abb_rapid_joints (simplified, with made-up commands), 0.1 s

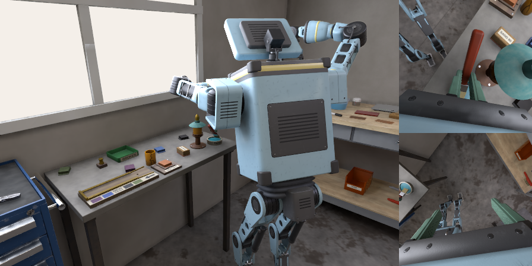R joints 3 138 34 101 138 -91 33, 398 -312 416, 0 0 -100, 0 -100 0, 110. L joints 114 22 -110 93 -71 98 28, 408 156 102, -38 32 -87, 64 77 0, 17. Torso joints 473. Base. Camera -920 588 584, 91 -24 -34, -26 -97 -3
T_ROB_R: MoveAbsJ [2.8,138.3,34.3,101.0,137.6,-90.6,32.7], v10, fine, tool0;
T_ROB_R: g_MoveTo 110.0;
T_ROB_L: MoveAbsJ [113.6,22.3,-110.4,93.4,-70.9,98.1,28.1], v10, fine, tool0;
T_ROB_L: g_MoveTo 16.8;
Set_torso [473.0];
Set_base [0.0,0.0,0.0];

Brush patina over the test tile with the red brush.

T_ROB_L: MoveAbsJ [113.0,22.2,-110.7,93.1,-71.4,97.6,28.0], v50, fine, tool0;
T_ROB_L: g_MoveTo 7.8;
